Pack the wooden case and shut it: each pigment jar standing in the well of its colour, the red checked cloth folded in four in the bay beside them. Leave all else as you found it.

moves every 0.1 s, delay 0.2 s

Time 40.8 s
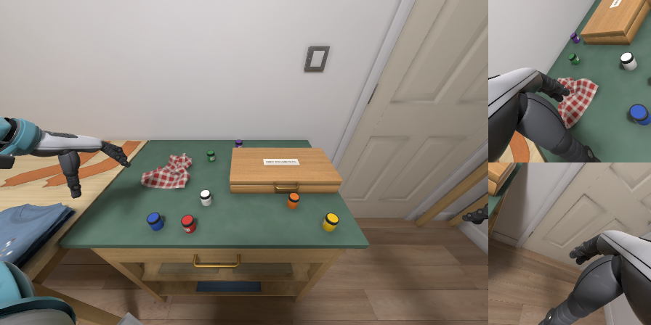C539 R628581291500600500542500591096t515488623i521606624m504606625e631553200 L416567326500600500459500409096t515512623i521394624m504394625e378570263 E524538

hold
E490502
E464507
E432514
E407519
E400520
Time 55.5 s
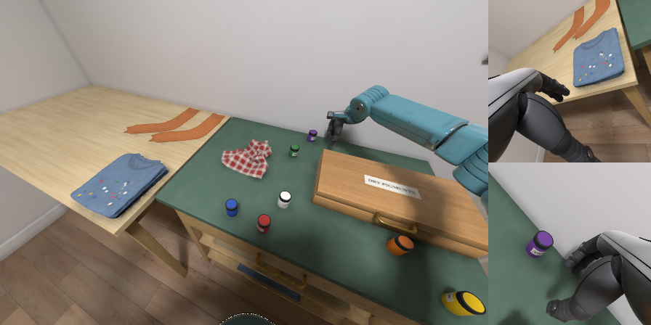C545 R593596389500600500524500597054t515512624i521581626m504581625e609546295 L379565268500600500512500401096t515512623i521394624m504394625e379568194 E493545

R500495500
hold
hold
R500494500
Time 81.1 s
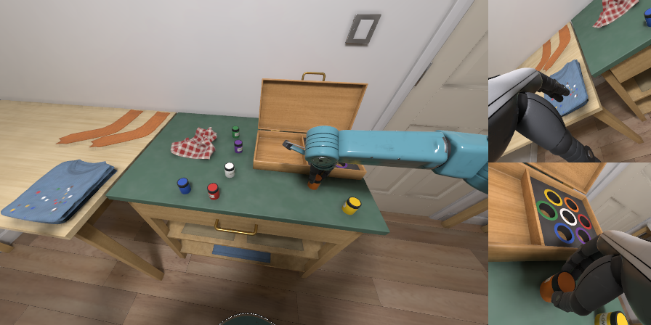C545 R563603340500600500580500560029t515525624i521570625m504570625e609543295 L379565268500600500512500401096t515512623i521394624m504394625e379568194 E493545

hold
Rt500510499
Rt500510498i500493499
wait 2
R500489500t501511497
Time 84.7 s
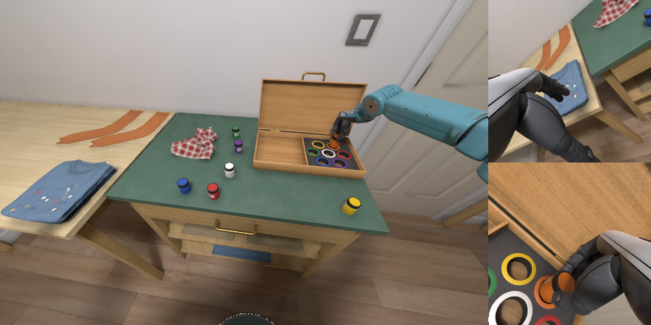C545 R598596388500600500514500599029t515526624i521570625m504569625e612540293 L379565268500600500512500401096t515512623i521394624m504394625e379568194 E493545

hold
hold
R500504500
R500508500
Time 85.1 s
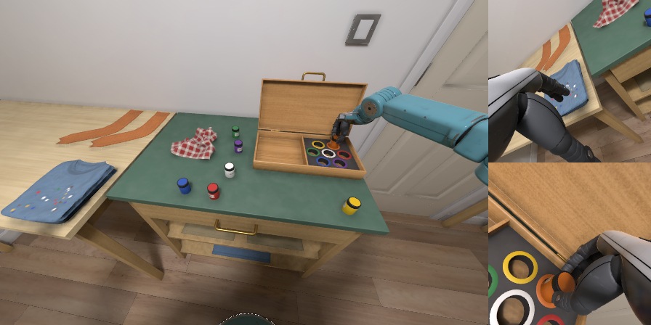C545 R598597388500600500514500599029t515526624i521570625m504569625e612541293 L379565268500600500512500401096t515512623i521394624m504394625e379568194 E493545

R500510500
R500509500
hold
R499501500
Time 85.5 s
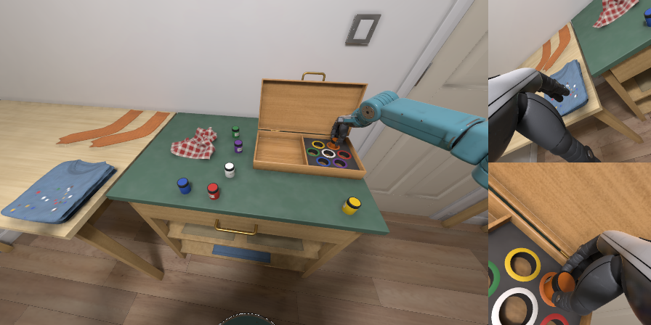C545 R598601388500600500514500599029t515526624i521570625m504569625e612542293 L379565268500600500512500401096t515512623i521394624m504394625e379568194 E493545

hold
hold
R500501500t501509498i500493498m501497499
Rt500503500i500498500m500499500
Rt500499500i500501500m500501500
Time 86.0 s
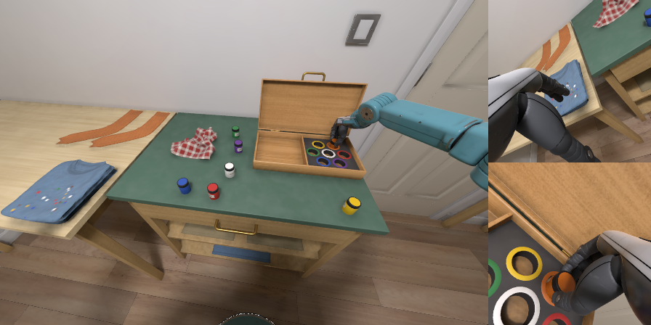C545 R598601388500600500514500599029t515526624i521570625m504569625e612543293 L379565268500600500512500401096t515512623i521394624m504394625e379568194 E493545

Rt500499500i500502500m500502500
Rt500499500i500502500m500502500
Rt500498500i500503500m500503500
Rt500494500i500505500m500505500
Rt501494500
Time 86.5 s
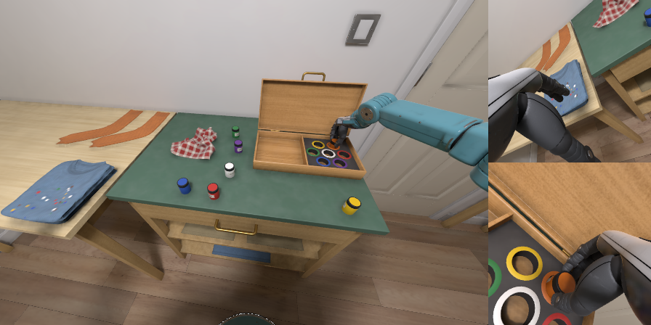C545 R598601388500600500514500599033t514523624i521571625m504571625e611543293 L379565268500600500512500401096t515512623i521394624m504394625e379568194 E493545

Rt501496500
hold
hold
hold
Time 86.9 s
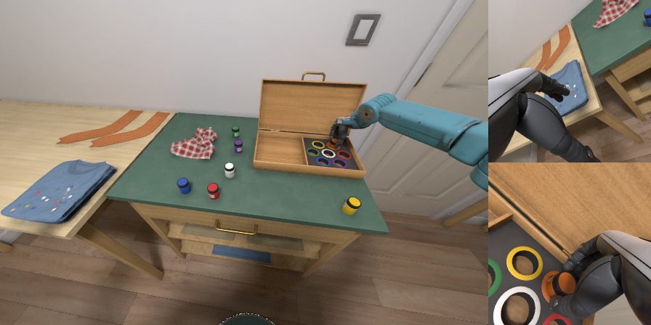C545 R598602388500600500514500599043t515518624i521576625m504576625e611543293 L379565268500600500512500401096t515512623i521394624m504394625e379568194 E493545

R500489500
R500479499
R499474492500503500500
R498477484500507500500t500497500i500502500m500503500
R495483474500511500500t500494500i500505500m500505500
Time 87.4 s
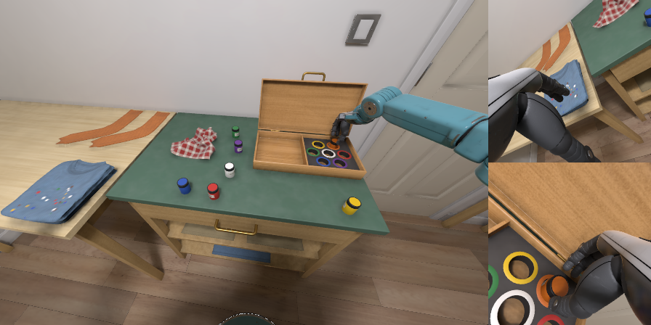C545 R597596387500600500515500599044t515518624i521576625m504576625e612541293 L379565268500600500512500401096t515512623i521394624m504394625e379568194 E493545

R493492465499515500500t500495500e518491481
R493497459499517500500e517493481
R492499457500518500500e515497482
R492500457500519500500e512499485
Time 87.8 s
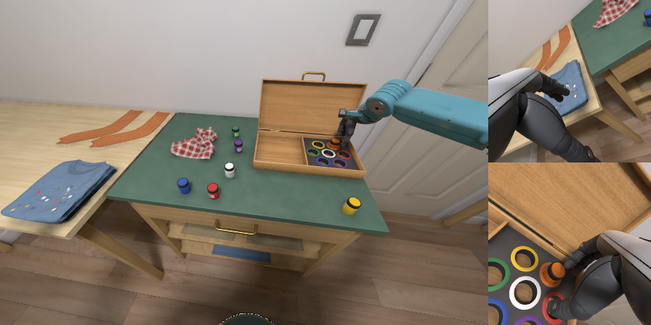C545 R595590375500600500532500595053t515513624i521581625m504581625e619537286 L379565268500600500512500401096t515512623i521394624m504394625e379568194 E493545

R492500457499519500500e509499488
R492500456498519500500
R492501456499518501500
R492501456499518500500
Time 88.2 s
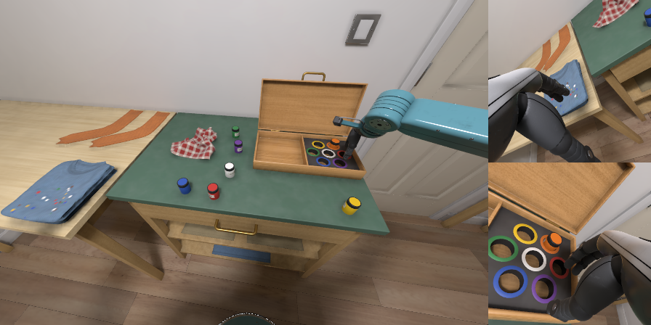C545 R592589356500600501557499582054t515513624i521581625m504581625e624537279 L379566268500600500512500401096t515512623i521394624m504394625e379569194 E493545

R492501456498519500500
R491500456498519500500
R491501457499519500500
R492502458499518500500e499498502
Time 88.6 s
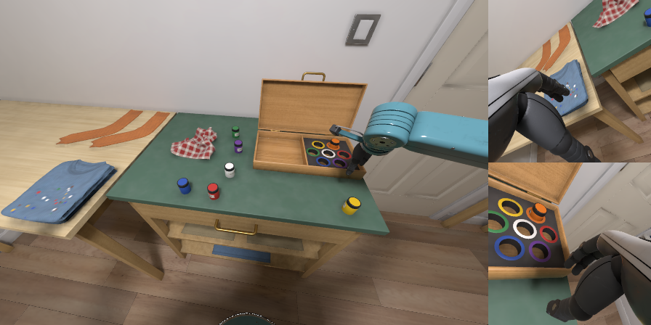C545 R588589338500600501577499564054t515513624i521581625m504581625e627537276 L379566268500600500512500401096t515512623i521394624m504394625e379569194 E493545

R493504461498516500500
R494507470498513500500
R496509480498509500500
R498507490499505500500
